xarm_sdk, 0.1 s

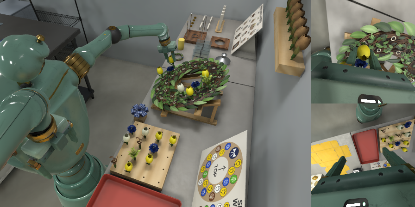R 306 -165 432, 0 0 -100, 0 100 0, 110. L 363 740 147, 34 -2 -94, 94 1 34, 33. Base. Camera 662 -338 971, -24 62 -75, 94 35 -1
right.set_servo_cartesian([306.0, -165.5, 432.2, 180.0, 0.0, 180.0])
right.set_gripper_position(850)
left.set_servo_cartesian([363.1, 739.6, 146.5, 160.1, 1.2, 90.1])
left.set_gripper_position(257)
base.move(0.0, 0.0, 0.0)

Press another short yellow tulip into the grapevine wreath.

right.set_servo_cartesian([307.1, -164.4, 432.1, 180.0, 0.0, 180.0])
left.set_servo_cartesian([366.6, 740.4, 136.6, 160.3, 1.1, 90.1])
left.set_gripper_position(215)
